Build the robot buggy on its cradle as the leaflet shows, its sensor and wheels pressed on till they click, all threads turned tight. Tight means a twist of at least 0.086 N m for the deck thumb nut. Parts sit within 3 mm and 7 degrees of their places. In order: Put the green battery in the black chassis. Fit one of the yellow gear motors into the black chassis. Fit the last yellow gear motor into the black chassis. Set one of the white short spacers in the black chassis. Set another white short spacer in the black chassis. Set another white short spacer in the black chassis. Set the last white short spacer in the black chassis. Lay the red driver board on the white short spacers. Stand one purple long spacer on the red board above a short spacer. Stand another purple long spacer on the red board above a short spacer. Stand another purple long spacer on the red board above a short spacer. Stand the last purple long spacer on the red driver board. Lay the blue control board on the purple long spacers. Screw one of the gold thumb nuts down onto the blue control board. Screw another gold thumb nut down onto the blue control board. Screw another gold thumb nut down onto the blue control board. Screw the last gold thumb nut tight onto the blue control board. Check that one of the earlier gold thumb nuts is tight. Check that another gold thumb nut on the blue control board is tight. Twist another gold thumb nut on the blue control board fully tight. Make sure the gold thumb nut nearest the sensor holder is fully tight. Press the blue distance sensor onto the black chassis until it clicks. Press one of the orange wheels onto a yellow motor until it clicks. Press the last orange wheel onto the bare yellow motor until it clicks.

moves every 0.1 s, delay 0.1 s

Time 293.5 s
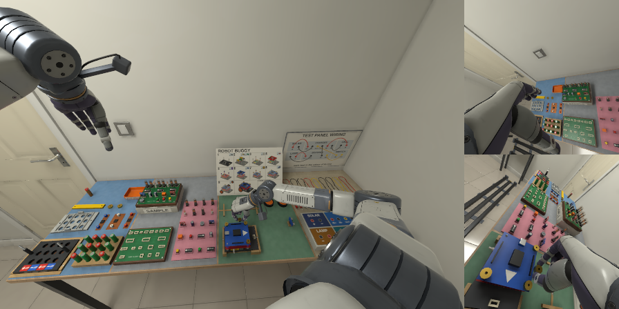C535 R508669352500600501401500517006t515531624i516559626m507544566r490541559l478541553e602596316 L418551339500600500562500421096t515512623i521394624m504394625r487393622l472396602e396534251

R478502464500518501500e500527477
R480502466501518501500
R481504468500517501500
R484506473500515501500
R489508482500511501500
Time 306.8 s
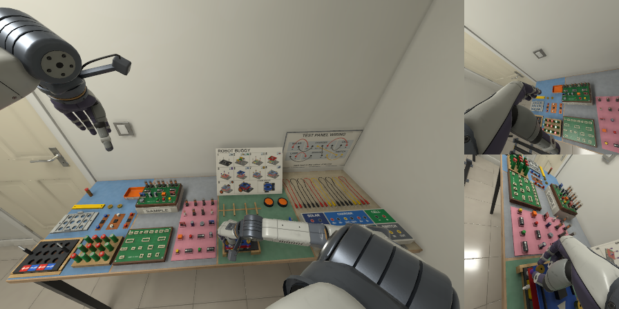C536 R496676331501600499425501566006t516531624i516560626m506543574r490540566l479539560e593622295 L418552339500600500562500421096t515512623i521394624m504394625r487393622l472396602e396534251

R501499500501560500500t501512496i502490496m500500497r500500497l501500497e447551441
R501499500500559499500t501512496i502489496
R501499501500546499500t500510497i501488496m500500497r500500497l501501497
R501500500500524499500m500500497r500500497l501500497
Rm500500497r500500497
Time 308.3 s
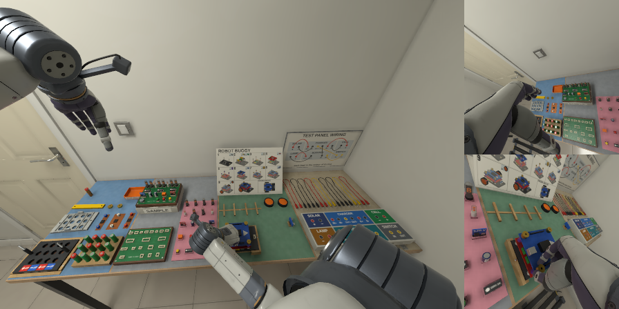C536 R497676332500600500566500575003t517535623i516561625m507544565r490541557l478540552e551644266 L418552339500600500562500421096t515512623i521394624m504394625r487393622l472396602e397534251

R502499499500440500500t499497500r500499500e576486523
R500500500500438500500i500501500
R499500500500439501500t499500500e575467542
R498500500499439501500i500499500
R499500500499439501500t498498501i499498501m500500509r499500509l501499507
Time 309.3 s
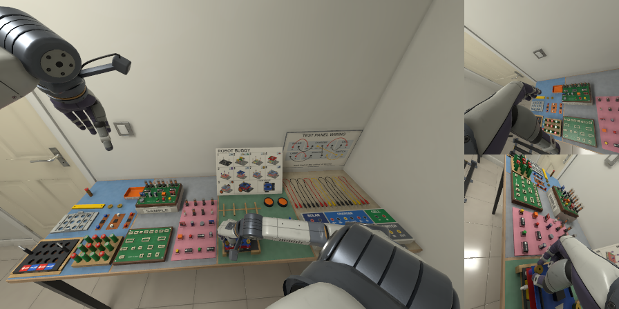C536 R496676332501600500419501559008t515529625i516559626m507544574r490540566l479539560e595619298 L418551339500600500562500421096t515512623i521394624m504394625r487393622l472396602e396534250

R501499498500559501500t501511498i501493497m500500498r500500498l500501498
R501500499500559500500t501514496i501488495m500500497r500500497l501500497e441546445
R501500500500560499500i502487495m500500497l501500497
R500500500500559499500m500500497r500500497l501500497
R499499499500559499500m500500497r500500497e425519474
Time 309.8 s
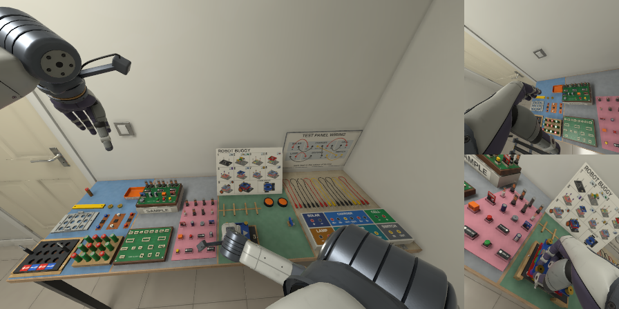C535 R496676332499600499510501599004t514532624i516559626m507544571r490540563l479539557e565641270 L418551339500600500562500421096t515512623i521394624m504394625r487393622l472396602e396534251

R499499499500558499500t502511497i502488496m500500497l500500498
R499499498500550498500t501508498i501491497e440505496
R499499498500512499500t500502499i500496499m500500501r500500501l501500500
R499499500500469499500t500498500i500500499m500500502l500500501e540497512
R501500500500445500500t500496500i500502499
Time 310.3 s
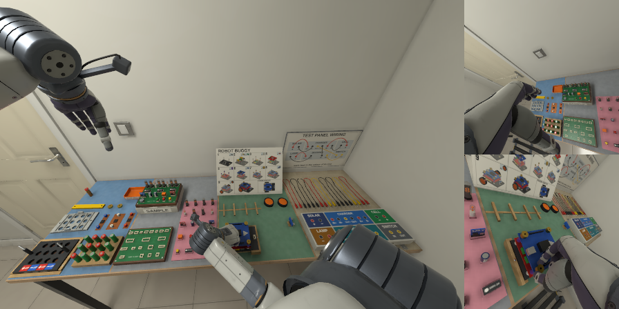C536 R497676332500600500567500574005t515533624i516561626m507544569r490540561l479539555e551644268 L418552339500600500562500421096t515512623i521394624m504394625r487393622l472396602e397534251

R501500499500440500500t499496500i500502500e576484524
R500500499500439501500
R498499500500438501500t499500500i500501500
R498499500499438500500t500501501i499502500m500500502r500500502l501500502e567456552
R499500499499439500500t501504501i500495500m499499504r500500504l500500504
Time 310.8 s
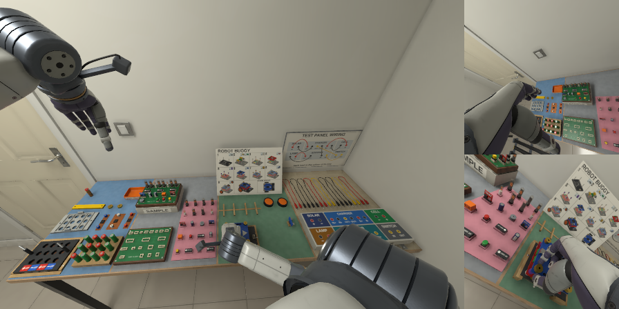C535 R496676332501600500471500596010t514529624i516563625m507544570r490540562l478539556e586631286 L418551339500600500562500421096t515512623i521394624m504394625r487393622l472396602e396534251

R499500499499439501500t501505500i500495500
R500499499499447502500t501506500i501494500m500500502l500500502
R501499500500486501500t500502499i500497499
R501499500500528501500t500507498i501493498m500500499r500500499l501500499e490526470
R500499498500552501500t501512496i502488496m500500497r500500497l501500497
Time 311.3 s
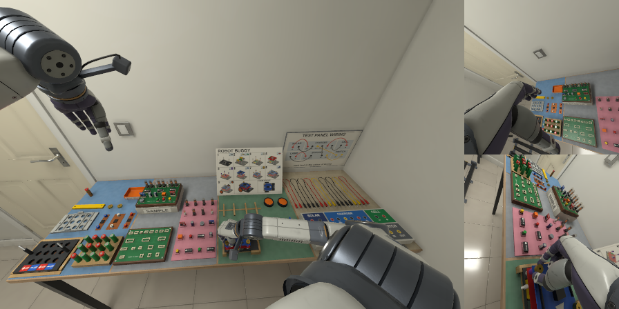C536 R496676331501600500420501560006t514532625i515560626m506544574r490540566l478539559e595618299 L418551339500600500562500421096t515512623i521394624m504394625r487393622l472396602e396534251

R500499499500559500500t502514496i502486495
R500499499500559500500t503513496m500500497r500500497l501500497e442548445
R500499500501559499500t503514496m500500497r500500497
R500499500501559499500t503513496m500500497l501501498e428530464
R499499499500559499500m500500497r500500497l500500498
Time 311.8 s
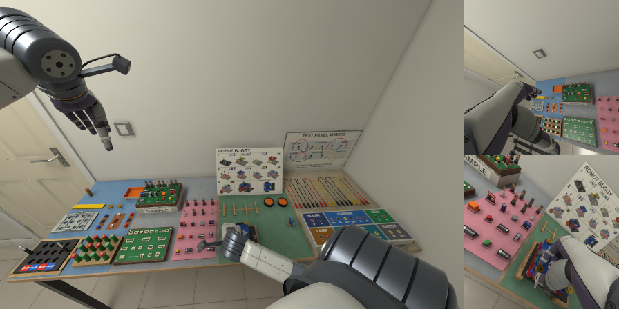C535 R496676332499600500510501599004t514533624i516559626m506544570r490540561l479539555e566641272 L418551339500600500562500421096t515512623i521394624m504394625r487393622l472396602e396534251

R499499499500558499500e425512483
R498499499500550499500t502510498i502490497m500500498l500500499
R498499499500511499500t501503499i501496499m500500501r500500501
R499499499500470499500t500498500i500500499l501500501e536498508
R501499500500446500500t499496500i499502500
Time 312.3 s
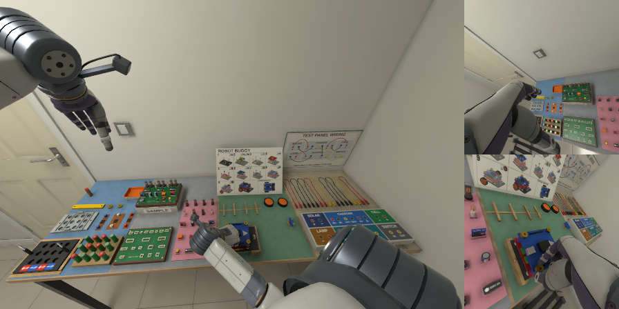C535 R497676332500600500566500575005t515533624i516561626m506544568r490540560l479539553e551644268 L418552339500600500562500421096t515512623i521394624m504394625r487393622l472396602e397534251

R501499500500441501500t499495500i499503499e575484524
R500500500500440501500i500502500
R499500500500439500500t500499500
R498500500499440500500i500502500m500500502r500500502l500500501e564457550
R498499500499441501500t501506500i501494500m500499506r500501506l500500505
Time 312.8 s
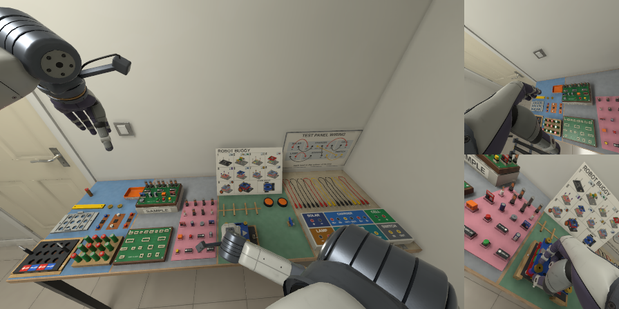C535 R496676332501600500470500595011t514528624i515564626m507544569r490540561l479539554e586631286 L418551339500600500562500421096t515512623i521394624m504394625r487393622l472396602e396534251

R499499500499440501500i501495500
R500499501499448502500i500494500
R501499502500487501500t500501500i500497499l500500501
R500499502500530501500t500505498i501492497m500500499r500500499l500500499
R500500499500554501500t500511497i502488496m500500497r500500497l500500497e470554442
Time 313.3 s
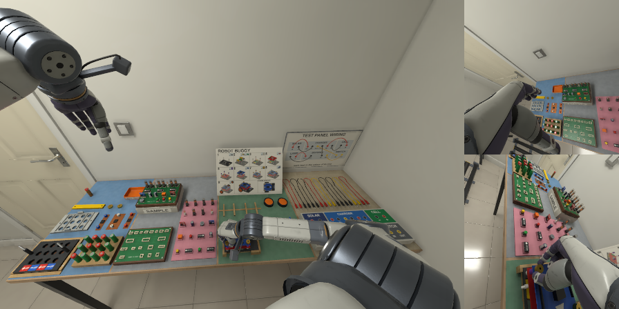C536 R496676331501600500419501559005t515532625i516561626m507543574r491541566l479539559e595619298 L418552339500600500562500421096t515512623i521394624m504394625r487393622l472396602e396534250

R501499499500559500500t502514496i502487496
R500499500501560500500m500500497r499500497l501500497
R500499501501557499500t503512496i502486495m500500497r499500497e436538455
R500499500500537499500m500500497l501501498
Rm500500497r500500497l500500498
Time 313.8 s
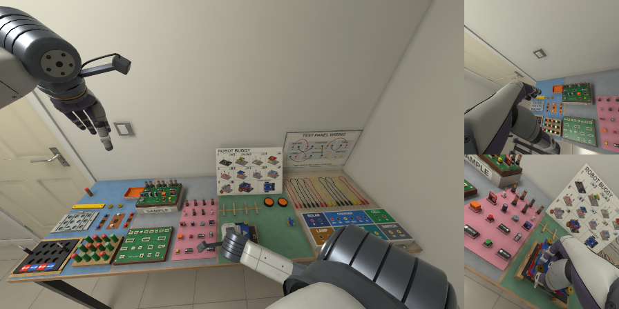C535 R496676332500600500504500600003t514534624i516560626m507543570r490540562l479539555e571639274 L418551339500600500562500421096t515512623i521394624m504394625r487393622l472396602e396534251

hold
Rm500500497r500501497l500500498
hold
R499499500500513500500m500500497r500501498l500501498
R499499500500535500500
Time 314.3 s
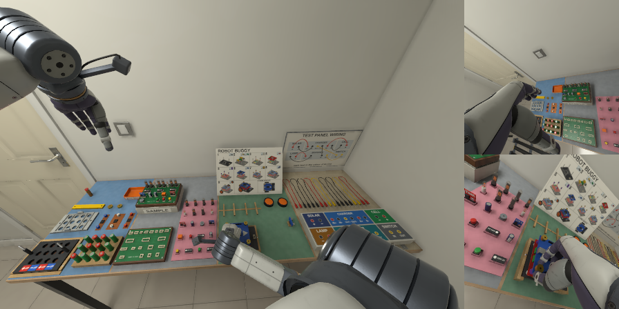C535 R496676331500600500511500599003t515534624i516560626m507543566r490541558l479540553e568640273 L418551339500600500562500421096t515512623i521394624m504394625r487393622l472396602e396534251

R499499500500552500500m500501498r500501498l500501499e433514481
R499499499500559499500
R499499499500534499500t501506498i501493498r500501500
R499499499500490499500t500499500i500499500m500499501r500499501
R501499500500456500500t500497500i500502500e555495512
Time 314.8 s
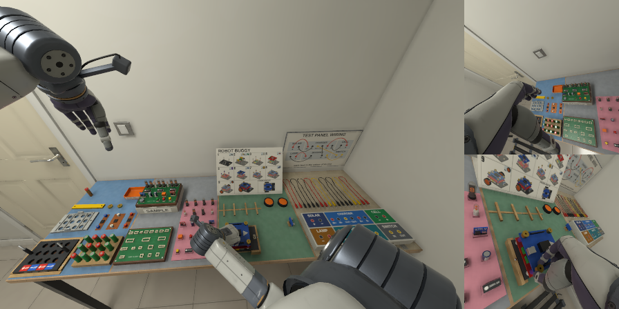C535 R497676332500600500571500570004t515533624i516561626m507544564r490542557l478541551e548644266 L418551339500600500562500421096t515512623i521394624m504394625r487393622l472396602e397534251

R501499499500442501500t500496500i500503500
R500500500500440501500e576480528
R499500501500440500500
R499500501500440500500i500501499m500500502r500500501l500499501
R499500500499441501500m500501504r500499504l501498503e561452554
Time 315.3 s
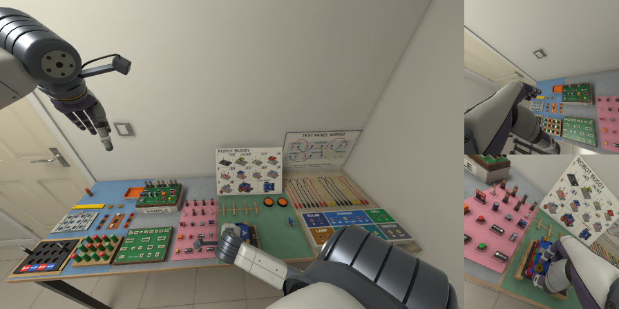C535 R496676332501600500479500598010t515529624i516564626m507543565r490541557l478541551e583633283 L418551339500600500562500421096t515512623i521394624m504394625r487393622l472396602e396534251

R499499500499441501500t500504501i500495500m499500509r500499509l501498508
R500499501499441501500i500497500
R500499502499467502500t500504500i500496500
R500499503500511502500t500506500i500499500
R499500500500545501500t500503499i500498499e479545451
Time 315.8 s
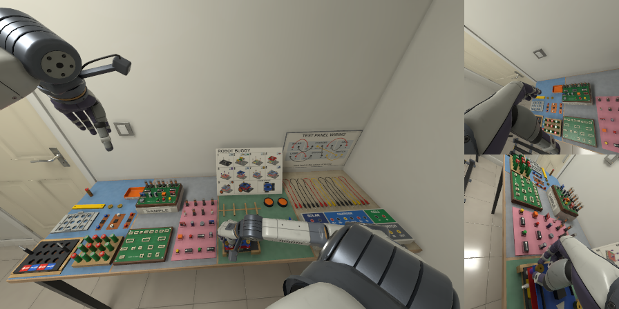C536 R496676331501600500415501553006t515532625i516562626m506543574r490540566l479539559e596616301 L418552339500600500562500421096t515512623i521394624m504394625r487393622l472396602e396534251

R500499500500558500500t501508497i501494498m500500499r500500498l500501499
R500499501501560500500t502512496i502489496m500500497r500500497l500500497
R500499502501560499500t502513496i502486496r500500497l501500497
R500499502500561499500m500500497r500500497l501501497e428535458
R500499501500560499500m500500497r500500497l501501497
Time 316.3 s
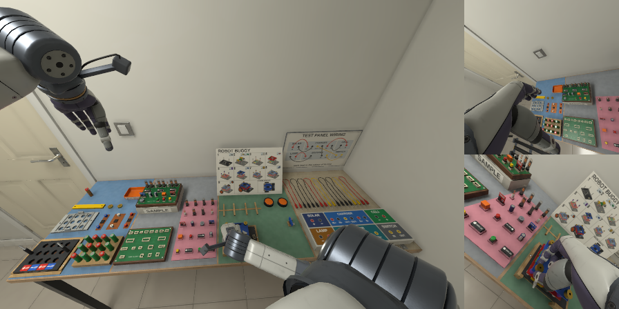C535 R496676331500600499499501600003t514534624i516561625m506543571r490540563l479539557e570640274 L418551339500600500562500421096t515512623i521394624m504394625r487393622l472396602e396534251

R500499501501559499500i502488496m500500497r500500497
R499499500501561499500m500500497r500500497l500500498e423509486
R499499500500536499500t501507498i501494498m500500499r500500499
R499499500500490499500t500499500i499500500m500500502r500500502l500500501
R501499501500456499500t500497500i499501500r500500502
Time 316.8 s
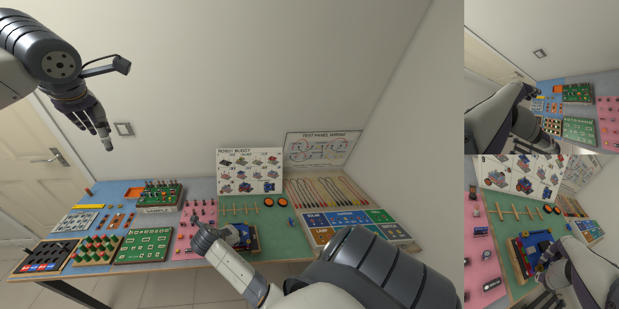C535 R496676332500600499571501570004t514534624i516561626m506544568r490540560l479540553e548644267 L418552339500600500562500421096t515512623i521394624m504394625r487393622l472396602e396534251

R502499500500443500500t500496500i499503500e572489518
R501500500500442501500t500497500
R499500500500441501500i500502500e574472536
R498500500500440501500t500498500m500500501r500500502l500500502
R499500501499441501500t500499500m500500502l500499502
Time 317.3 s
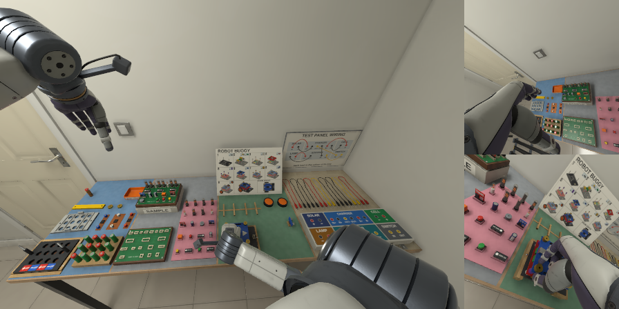C535 R496676332501600500480500598010t515529624i516564626m506544570r491540562l479540555e583633282 L418551339500600500562500421096t515512623i521394624m504394625r487393622l472396602e395534251

R499499500499440501500t500506500i500494500m500500504r500500504l500499504
R500499500499440501500t500506500
R501499502500466501500i500494500e518459544
R501499503500512501500t500501500i500496499
R499500501500545501500t501506498i501492497m500500499r500500499
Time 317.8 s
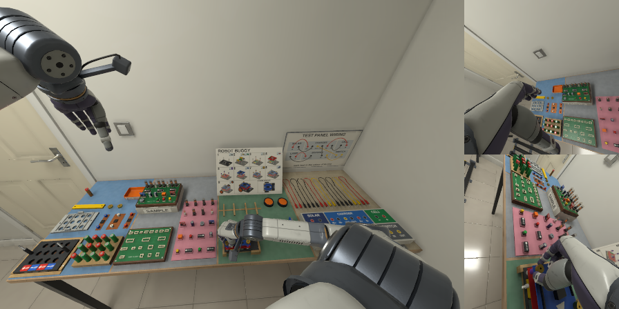C536 R496676331501600500415501553005t515532625i515561626m506544574r491540566l479539559e596616302 L418551339500600500562500421096t515512623i521394624m504394625r487393622l472396602e396534251

R500499500500558501500t502512496i502489496m500500497r500500497l500501498
R500499500500560500500t503515495i502487495l501500497
R500499501500561499500m500500497r500500497l501501497e434545448
R500499501501560499500t502512496i502486495m500500497r500500497l501501498
R500499501501561499500m500500497l500500498
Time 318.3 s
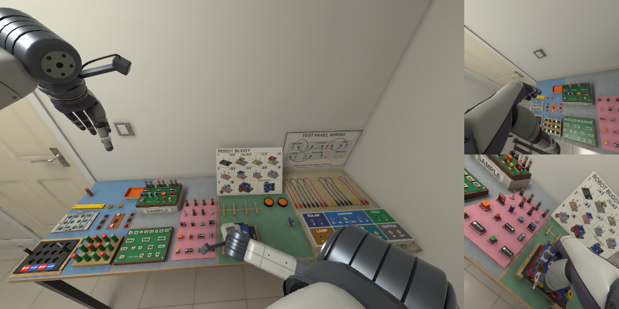C535 R496676332500600499499501600003t515534624i516560625m506544571r491540562l479540556e570640273 L418551339500600500562500421096t515512623i521394624m504394625r487393622l472396602e396534251

R500499500500560499500t502513496m500500497r500500497l500500498e423517478
R499499499500560499500
R499499499500535499500t501506498i501493498m500500499r500500499
R499499499500490499500t499500500i500499500m500500501r500500502l500500501
R501499500500456499500t500497500i500502500r500500502e555495512
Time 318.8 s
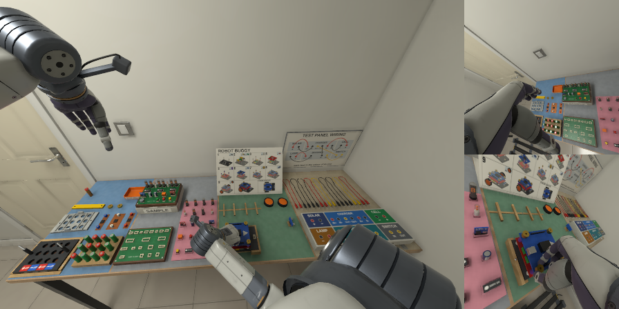C536 R496676332500600500571500570004t515533624i515561626m506544568r491540559l479540554e548644266 L418551339500600500562500421096t515512623i521394624m504394625r487393622l472396602e396534251

R501499499500443500500t500496500i500503500
R501500500500441501500e574481527
R499500501500441501500
R498500501500441501500i500501500m500500501r500500501l500500501e569463546
R499499500499440501500m500500502r500500502l500500502
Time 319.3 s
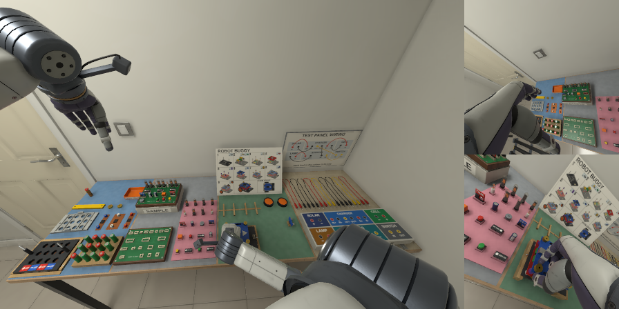C535 R496676332501600500480500598010t515529624i516564626m506544569r491540561l479540555e582633282 L418551339500600500562500421096t515512623i521394624m504394625r487393622l472396602e395534251

R500499500499440501500t500505500i500494500m500499505r499500505l500499504
R500499500499441501500i500494500
R500499502500466501500i500493499
R500499503500511501500t500504500i500499499
R499500501500545501500t501504499i501493498r500501500e478544451
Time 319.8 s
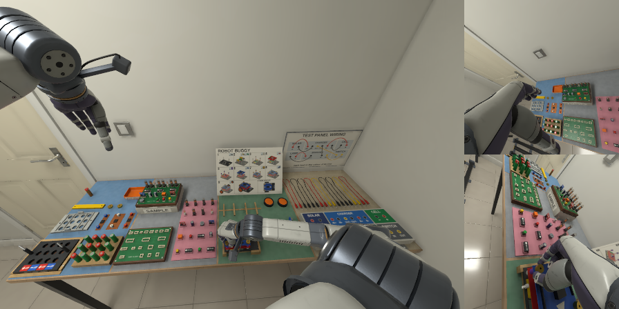C536 R496676331501600500415501552005t515532625i515561626m506543574r490540566l478539559e596616301 L418551339500600500562500421096t515512623i521394624m504394625r487393622l472396602e396534251

R500499500500559500500t502510497i502489497m500500498r500501498l500501498
R500499501501560500500t503514495i503485495m500500497r500500497l501500497
R500499501501561500500m500500497r500500497l501501497
R500499501500548499500t503512496i502485495m500500497r500500497l501501498e444529465
R500499500500526499500m500500497r500500497l501501498
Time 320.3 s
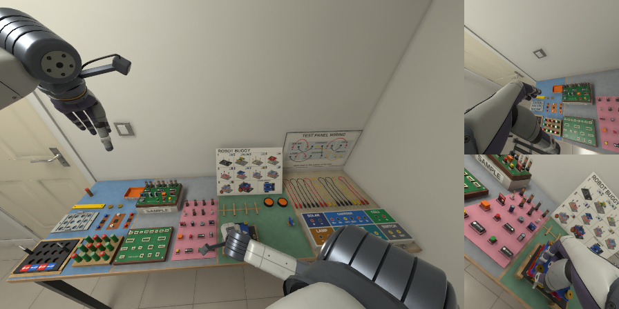C535 R496676331499600500497500600003t514534624i517560626m507543571r490540563l479540556e572639274 L418551339500600500562500421096t515512623i521394624m504394625r487393622l472396602e396534251

Rm500500497r500500497l500500498
R500499500500502500500
R500499500500501500500m500500497r500501497l500500498
R500499500500504500500
R500499500500523500500m500500497r500501497l500501498
